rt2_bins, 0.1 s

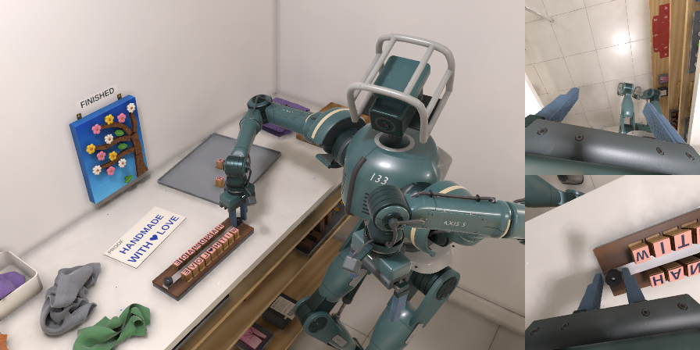R 343 -310 842, 0 0 -100, 96 30 0, 33. L 369 348 1165, 0 0 -100, 0 -100 0, 110. Base. Camera 866 832 1927, -38 -71 -59, -88 48 -1

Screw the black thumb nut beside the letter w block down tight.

0 128 128 128 129 128 171 178 128 128 128 128 128 128 0 128 128 128
